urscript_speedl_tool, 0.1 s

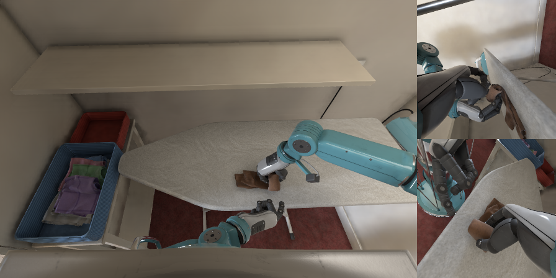R 221 589 254, 41 91 -5, -90 41 12, 18, tips 15 28 124, 21 61 125, 4 61 125. L 158 565 182, 20 50 84, -98 14 15, 0, tips 32 -78 94, 29 -110 121, 5 -40 64. Base. Head 0 54. Camera 1503, 0 81 58, 100 0 0

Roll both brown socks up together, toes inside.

speedl(in_tool([0.000, 0.014, -0.004, -0.27, -0.05, 0.02]), a=5) # right
rq_move(173) # right
set_thumb([0.000, -0.080, 0.000]) # right
set_index([0.000, 0.090, 0.010]) # right
set_middle([0.000, 0.090, 0.010]) # right
speedl(in_tool([0.000, 0.000, 0.000, 0.00, 0.00, 0.00]), a=5) # left
rq_move(255) # left
set_thumb([0.000, 0.000, 0.000]) # left
set_index([0.000, 0.000, 0.000]) # left
set_middle([0.000, 0.000, 0.000]) # left
set_base([0.000, 0.000, 0.00])
set_head([0.00, 0.00])
